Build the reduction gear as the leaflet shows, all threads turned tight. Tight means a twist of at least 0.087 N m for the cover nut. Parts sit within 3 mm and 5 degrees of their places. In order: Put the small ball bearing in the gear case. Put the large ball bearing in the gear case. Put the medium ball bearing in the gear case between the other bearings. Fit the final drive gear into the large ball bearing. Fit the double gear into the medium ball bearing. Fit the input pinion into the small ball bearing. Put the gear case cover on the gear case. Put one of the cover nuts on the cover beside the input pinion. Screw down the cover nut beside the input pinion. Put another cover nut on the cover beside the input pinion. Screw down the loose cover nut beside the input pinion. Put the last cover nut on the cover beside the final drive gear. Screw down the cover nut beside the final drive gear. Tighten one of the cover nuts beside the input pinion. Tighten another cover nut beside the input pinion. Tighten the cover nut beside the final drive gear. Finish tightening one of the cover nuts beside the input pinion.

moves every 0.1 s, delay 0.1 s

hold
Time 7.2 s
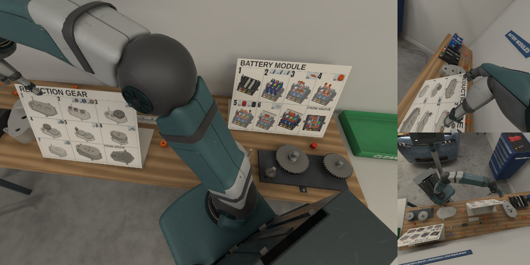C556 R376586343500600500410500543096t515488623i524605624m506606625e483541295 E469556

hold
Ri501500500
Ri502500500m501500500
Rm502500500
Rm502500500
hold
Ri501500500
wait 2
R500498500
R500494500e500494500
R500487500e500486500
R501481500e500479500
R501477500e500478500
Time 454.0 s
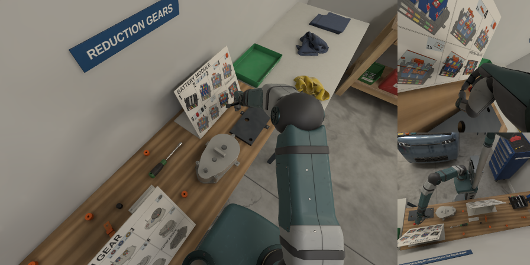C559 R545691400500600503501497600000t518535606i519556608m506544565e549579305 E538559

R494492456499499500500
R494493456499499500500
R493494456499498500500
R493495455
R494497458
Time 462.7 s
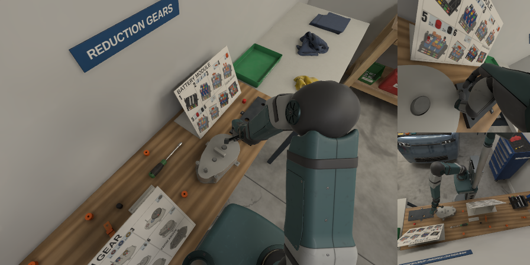C559 R539694359500600502497498600005t518532607i518562608m506543574e546562293 E538559

Ri501495500
Rt500498499i500495500
Ri500495500
Ri500495500
Rt500500499i500499499
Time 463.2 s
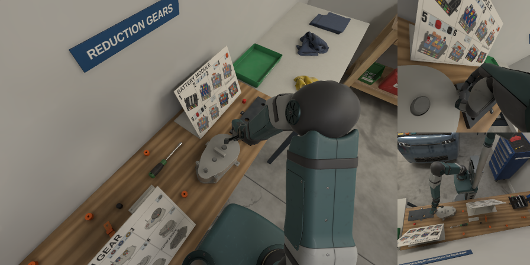C559 R539694359500600502497498600001t517533606i519554608m506543574e546562293 E538559

Rt500503499i500498498m500500498
Ri501498498m500500497
Rt501504499i501497498
Ri501496498m500500497
Rm500500497
Rt500503499m500500497
Rm500500497
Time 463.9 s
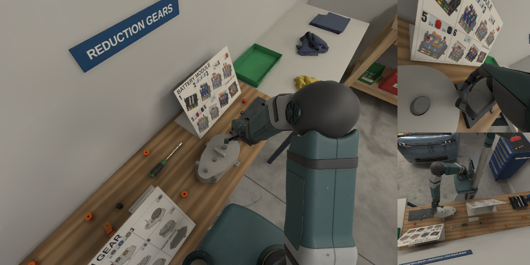C559 R539694359500600502497498600000t518535606i519555608m507544569e546562293 E538559

hold
Rm500500497
hold
hold
Rm500501499
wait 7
Ri500497499m500500501
Rt500500499i500503500m500500502
Rt500498500i501505500m500500503
Rt498498500i503504500m500500503
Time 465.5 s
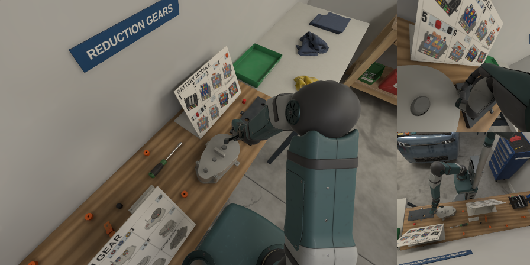C559 R539694359500600502497498600000t517535606i519555608m507544565e546562293 E538559

Rt495499500i506501500
Rt492501500i508498500m500500502
Rt492502500i506497500m500500502
Rt496503500i502496500
Rt501505500i498494499
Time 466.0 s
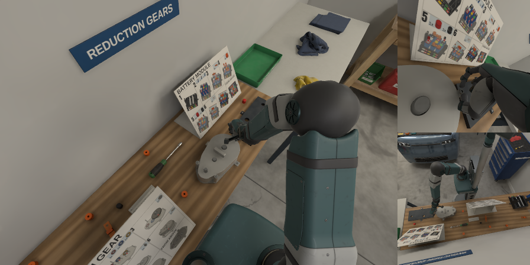C559 R539694359500600502496498600002t510534606i527557608m507544569e546562293 E538559

Rt504506499i496493498m500500501
Rt505505499i496494498
Rm500500501
Rt505503499i497496498
Rt506503498i497496497
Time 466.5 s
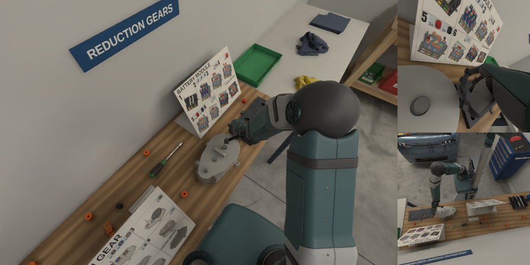C559 R539694359500600502497498600000t510537607i525553609m507544571e546562293 E538559

Ri496497497
Rt507503497m500500501
Rt507504497i496496497
Rt507504497
hold
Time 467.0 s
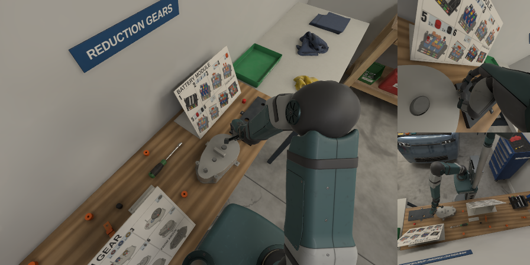C559 R539694359500600502497498600000t514535607i521555609m507544572e545562293 E538559

Rt503500500i499500500
Rt503499500i500503500
Rt502498500i499505500
Rt500498500i500504500
Rt495499500i504502500
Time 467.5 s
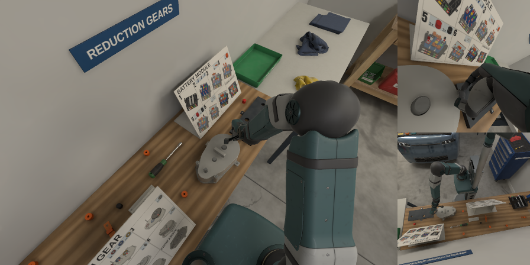C559 R539694359500600502496498600002t520534606i518557608m507544572e546562293 E538559

Rt491500500i508499500
Rt489502500i508497500
Rt493503500i505496500
Rt498504500i500495499
Rt503506499i497493498
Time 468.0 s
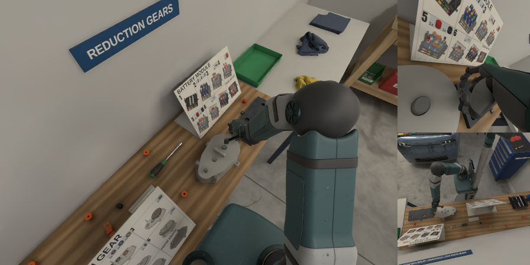C559 R539694359500600502496498600002t509534606i527557609m507544572e546562293 E538559

Rt505506498i496493497
Rt505504499i497495499
Ri497496498
Rt505503498
Rt506503498i497497497
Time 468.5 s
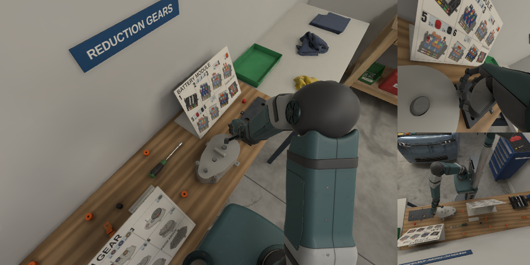C559 R539694359500600502497498600000t510537607i525553609m507544572e546562293 E538559

Rt507503498i497497497
Rt507503497i496497497
Rt507504497
Rt506504497
Rt505505498i500496498
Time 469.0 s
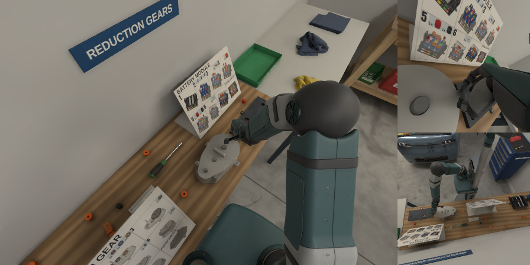C559 R539694359500600502497498600000t515535606i520555608m507544572e545562293 E538559

Rt503499500i499501500
Rt502498500i499504500
Ri499505500
Rt497498500i502504500
Rt493500500i507500500
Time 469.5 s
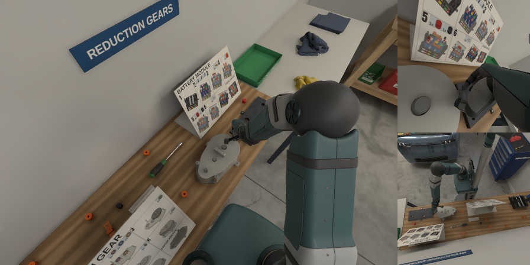C559 R539694359500600502496498600003t519534606i518558608m507544572e546562293 E538559

Rt489501500i509497500
Rt491502500i506496500
Rt496503499i502495499
Rt502505499i498494498
Rt505507499i496493498
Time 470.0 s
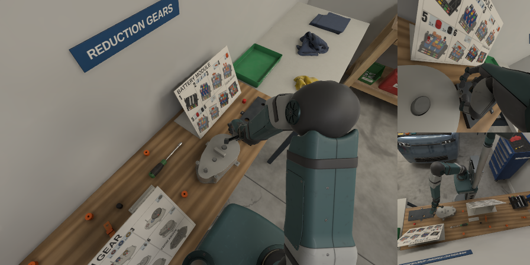C559 R539694359500600502496498600000t508535606i527556608m507544572e546562293 E538559

Rt505505499
hold
Rt505503499
Rt506503498i497496497
Rt507502498i496497497
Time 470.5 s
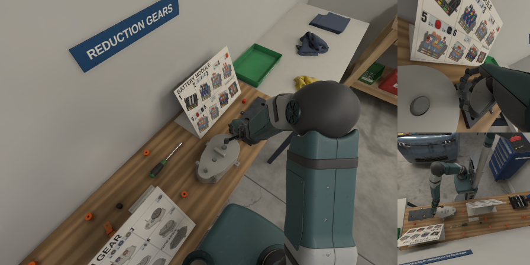C559 R539694359500600502497498600000t510537606i525553609m507544572e546562293 E538559

Ri496497497
Rt507504498i496496497
Rt507504498
hold
Rt503500500i500501500
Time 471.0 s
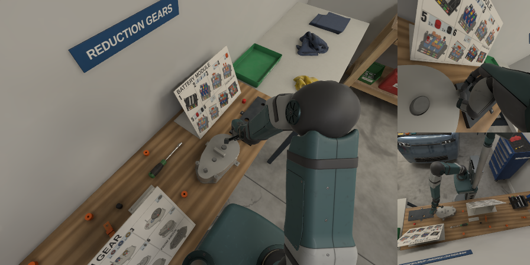C559 R539694359500600502497498600000t516535607i519555609m507544572e546562293 E538559

Rt502499499i499504500
Rt502498499i500505500
Rt499498500i501504500
Rt494499500i505501500
Rt490500500i508498499
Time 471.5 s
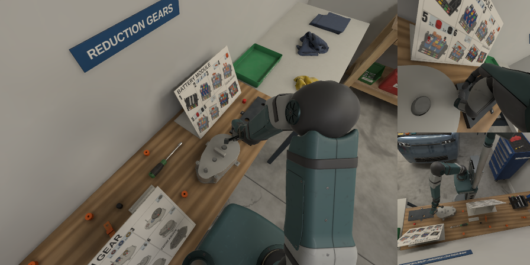C559 R539694359500600502496498600004t520533606i519559608m507544572e546562293 E538559

Rt490502500i508497500
Ri504496500
Rt500504500i500494500
Rt504506499i496493498
Rt505507499i496493498
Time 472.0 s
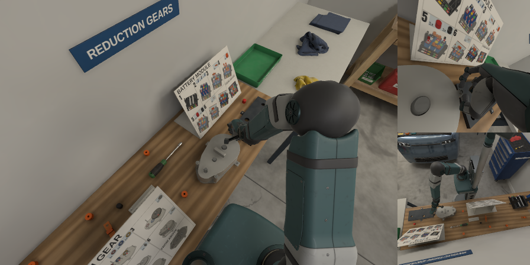C559 R539694359500600502497498600000t508535606i527555608m507544572e546562293 E538559

Rt504504499i497496498
Rt505503499i497496498
hold
Rt506503498i496497497
Rt507503498
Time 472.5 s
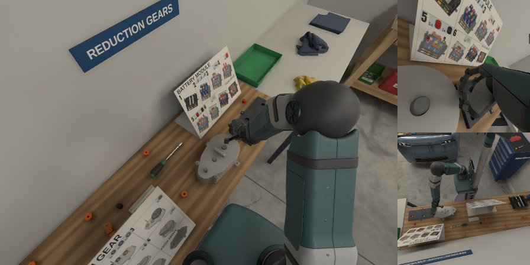C559 R539694359500600502497498600000t511536607i525553609m507544572e546562293 E538559

Rt507504497i496496497
Rt506504497i497496497
Rt505505497
Rt504505498
Rt503499499i500502499
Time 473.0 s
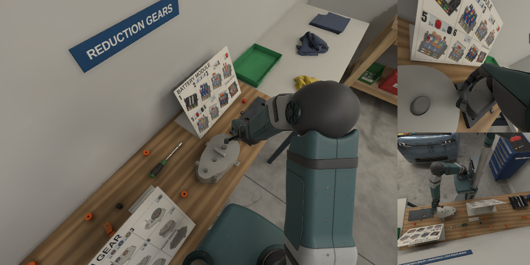C559 R539694359500600502497498600000t517535606i519555609m507544572e546562293 E538559

Rt503498499i500505499
R500501500t501498500
Rt496498500i503503500
Rt491500500i507499500
Rt489501500i508497500
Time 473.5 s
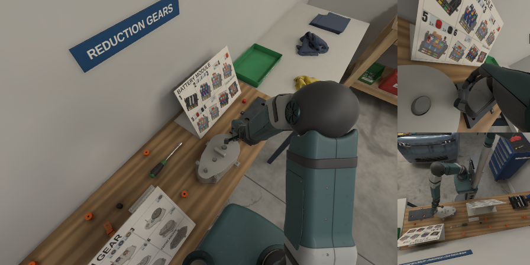C559 R539694359500600502496498600004t519533606i519559608m507544572e546562293 E538559

Rt492502500i506496500
Rt497504500i501495500
Rt503506499i498494499
Rt505507499i496493498
Rt505504499
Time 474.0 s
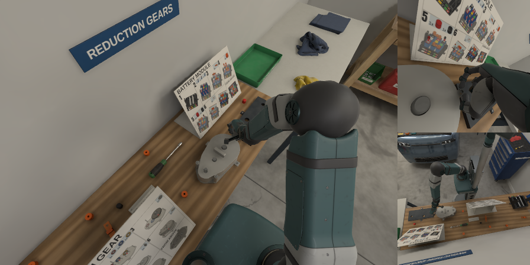C559 R539694359500600502496498600000t509537606i526554608m507544572e546562293 E538559

Ri497496498
Rt505503499i496496498
Rt506503498
Rt507503498i496496497
Ri497496497
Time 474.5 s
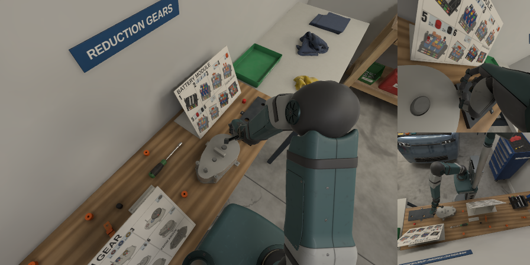C559 R539694359500600502497498600000t511536607i524554609m507544572e546562293 E538559

Rt507504497i497496497
hold
Rt505505497
Rt503499500i499501500
Rt503498499i499504499
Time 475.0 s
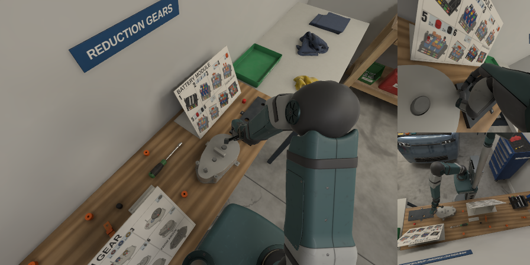C559 R539694359500600502497498600000t517535606i519555609m507544572e546562293 E538559

Ri499505500
Rt498498500i502504500
Rt493500500i506501500
Rt490501501i509498500
Rt490502500i507496500
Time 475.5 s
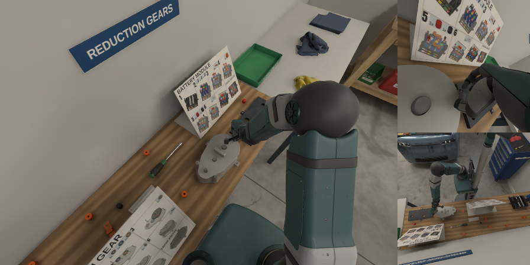C559 R539694359500600502496498600005t517533606i521559608m507544572e546562293 E538559

Rt495503500i503495499
Rt500505499i498494498
Rt504507499i496493498
Rt505505499
Ri497496499
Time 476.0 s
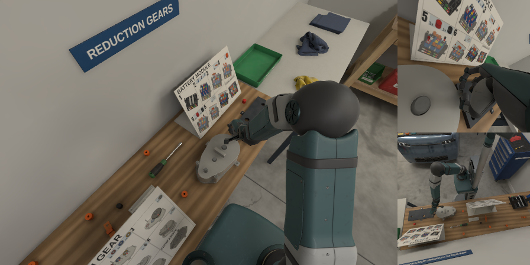C559 R539694359500600502497498600000t510537606i526553608m507544572e546562293 E538559

Rt505503499
Rt506503498i497496497
Ri496496497
Rt507503498
Rt507503498i496496497
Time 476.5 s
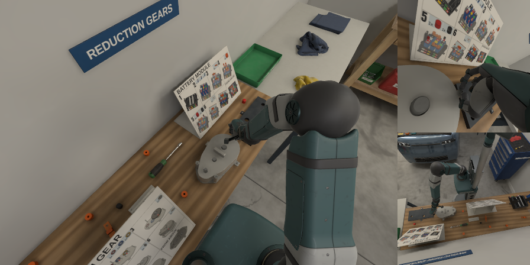C559 R539694359500600502497498600000t511536606i524554609m507544572e546562293 E538559

Rt507504497
Rt506505497
Rt504500500i499500500
Rt503499500i500503500
Rt502498500i499505500
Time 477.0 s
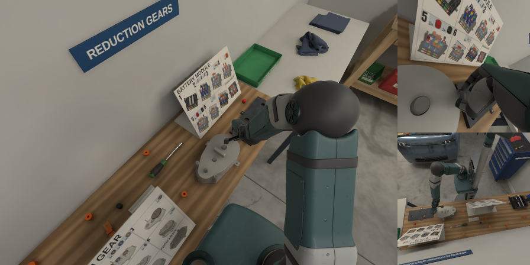C559 R539694359500600502497498600000t518535606i519555609m507544572e546562293 E538559

Rt499498499i500504499
Rt495499500i504502500
Rt491500500i508499500
Rt490502500i509497500
Ri505496500
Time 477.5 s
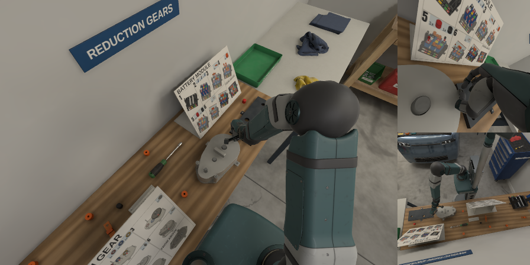C559 R539694359500600502496498600004t515533606i522559608m507544572e546562293 E538559

Rt498504500i500495499
Rt503506499i497493498
Rt505507499i496493498
Rt505504499
Ri497496498
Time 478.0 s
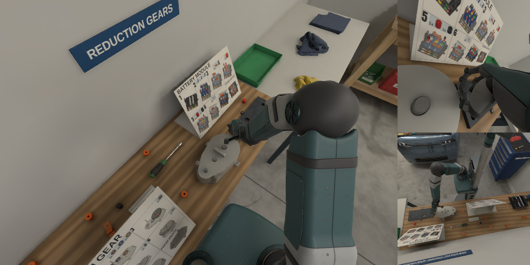C559 R539694359500600502497498600000t510537606i526553608m507544572e546562293 E538559

Rt505503498i496497497
Rt506503498
Rt507503498i496497497
Ri497496497
Rt506504497i497496497
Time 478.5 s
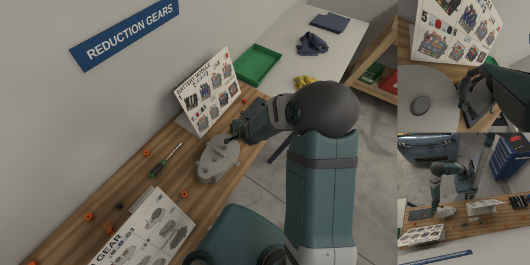C559 R539694359500600502497498600000t513536607i522555609m507544572e546562293 E538559

Rt505505498
Rt505505498
Rt503499500i500501500
Rt503498499i500504500
Rt501497499
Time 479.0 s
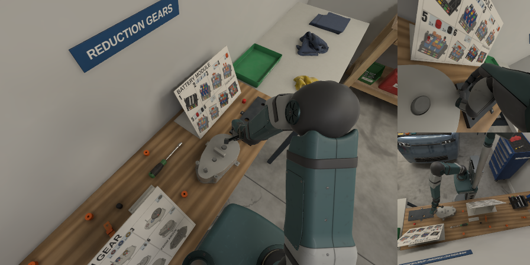C559 R539694359500600502497498600000t518535607i519555608m507544572e545562293 E538559

Rt497498500i502504500
Rt492500500i506500500
Rt490501501i509497500
Rt491502500
Rt496503500i502495499
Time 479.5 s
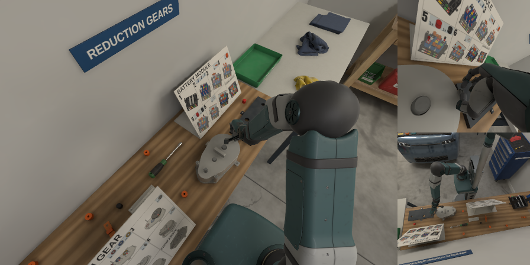C559 R539694359500600502496498600003t513533606i524558609m507544572e546562293 E538559

Rt502505499i498494498
Rt505507499i496493498
Rt505505499
hold
Rt505503498i496496498
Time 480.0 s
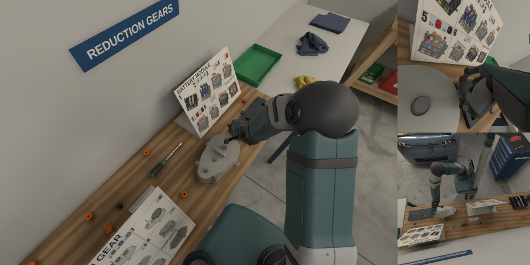C559 R539694359500600502497498600000t510537607i526553608m507544572e546562293 E538559

Ri496497497
Rt506503498i495497497
Rt507504498
Ri497496497
Rt506504497
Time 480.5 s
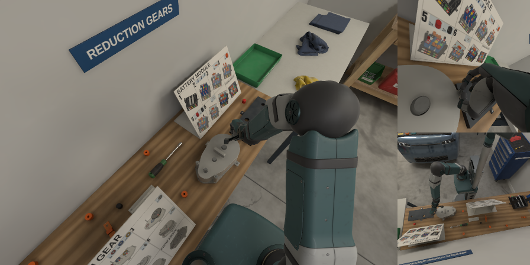C559 R539694359500600502497498600000t514535607i521555609m507544572e546562293 E538559

hold
Rt503499500i499500500
Rt502499500i499503500
Rt501498500i499505500
Rt499498500i501504500
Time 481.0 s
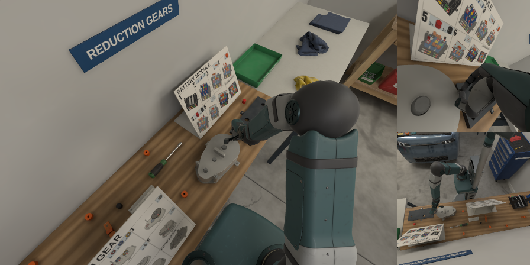C559 R539694359500600502496498600001t519534606i519555609m507544572e546562293 E538559

Rt494499500i505502500
Rt490501500i508498500
Rt490502500i508497500
Rt494503500i504496500
Rt500504499i500494499
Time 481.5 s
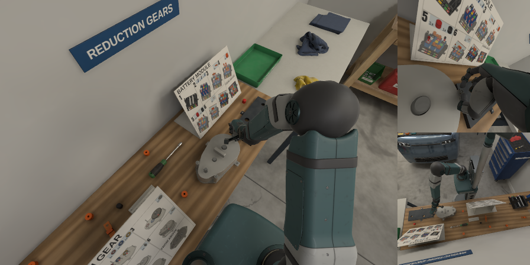C559 R539694359500600502496498600003t511534606i526558609m507544572e546562293 E538559

Rt504506499i497493498
Rt505506498i496493497
Ri497496498
Rt505503499
Ri496496497
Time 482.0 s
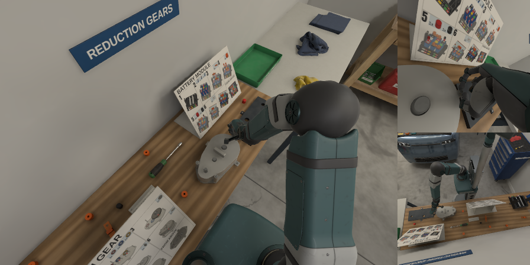C559 R539694359500600502497498600000t510537606i526553609m507544572e546562293 E538559

Rt506503498i496497497
Rt507503498i496496497
Rt507504497i496496497
Rt506504497
Rt505505497
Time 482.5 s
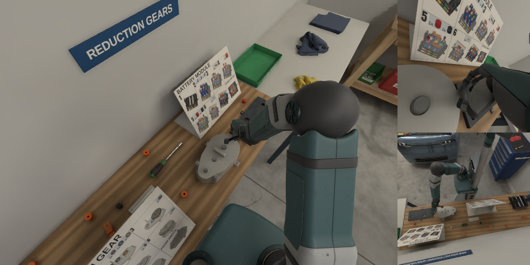C559 R539694359500600502497498600000t516535607i520555609m507544572e545562293 E538559

hold
Rt502499500i499502500
Rt502498499i499505499
R500501500t501498499
Rt496498500i503503500
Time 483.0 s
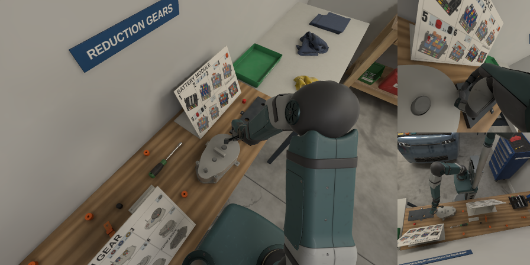C559 R539694359500600502496498600003t519534606i518557608m507544572e546562293 E538559

Rt492500500i507499500
Rt489502500i509497500
Rt492503500i506496500
Rt497504500i501495500
Rt503505500i498494499
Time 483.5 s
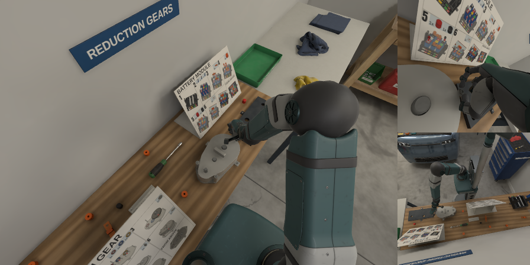C559 R539695359500600502496498600001t508535606i527556608m507544572e546562294 E538559

Rt505506499i496493498
Rt505504499
Ri497496498
Rt505503498
Rt506503498i496497497
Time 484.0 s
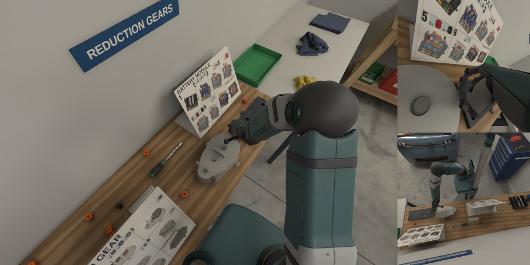C559 R539694359500600502497498600000t511537607i525553609m507544572e546562293 E538559

Rt507503498
Ri496497497
Rt506504497i497496497
Rt505505498
Rt505505498
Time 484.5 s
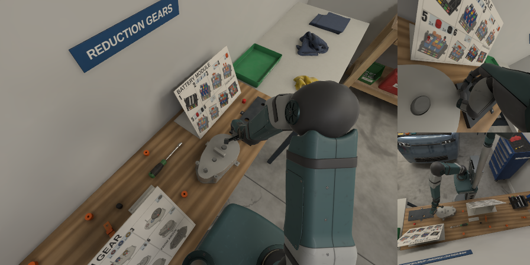C559 R539694359500600502496498600000t516535606i520555609m507544572e546562294 E538559

Rt503499500i499501500
Rt503498499i499504500
Ri499505500
Rt498498500i502504500
Rt493499500i506501500
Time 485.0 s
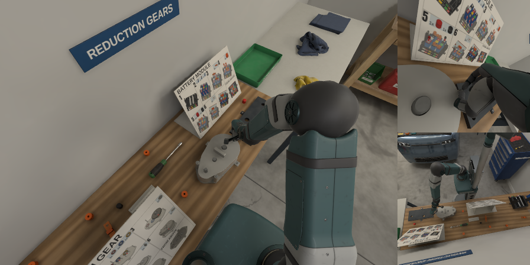C559 R539695359500600502496498600004t520533605i518559608m507544572e546562293 E538559

Rt490501501i509497500
Rt490502500
Rt495503500i503495499
Rt500505499i498494499
Rt504507499i496493498
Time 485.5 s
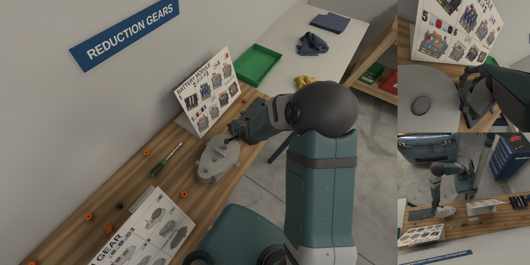C559 R539695359500600502496498600000t509535606i527555608m507544572e546562294 E538559

Rt505505499
Ri497496498
Rt505503499
Rt506503498i497496497
Rt506503498i496496497
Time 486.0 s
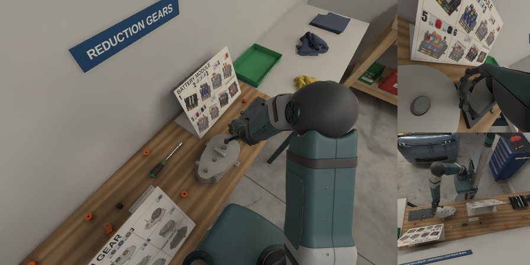C559 R539694359500600502497498600000t511537607i525553609m507544572e546562293 E538559

Rt507503498
Ri496496497
Rt506504497
hold
Rt504500500i500500499
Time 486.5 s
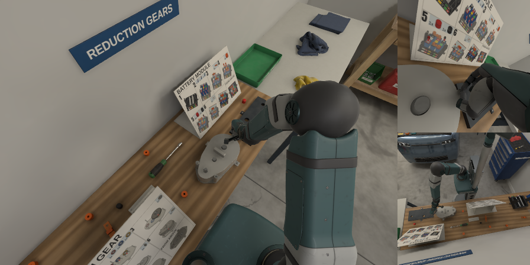C559 R539694359500600502497498600000t517535607i519555609m507544572e546562294 E538559

Rt503499500i500503500
Rt502498499i499505500
Rt499498499i500505500
Rt495499500i504502500
Rt491501500i508499500
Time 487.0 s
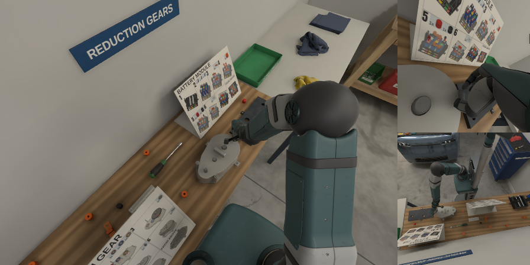C559 R539695359500600502496498600004t519533606i518559608m507544572e546562294 E538559

Rt489502500i508496500
Rt493503500i505496500
Rt498504500i500495499
Rt503506499i497493498
Rt505506499i496493498
